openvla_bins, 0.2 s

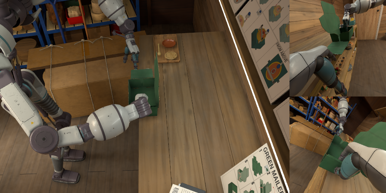R -15 79 1616, 8 55 83, 4 -84 55, 0, tips 22 46 152, 26 69 153, 9 56 78. L -97 -218 1984, -14 88 46, -61 -44 66, 77, tips 21 8 153, 21 -124 154, 9 -54 93. Base. Camera 1278, -5 -68 -73

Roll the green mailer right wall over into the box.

128 128 128 128 128 128 0 128 128 128 128 128 128 128 128 128 128 129 129 128 128 128 164 128 128 128 128 128 128 128 128 128 128 128 128
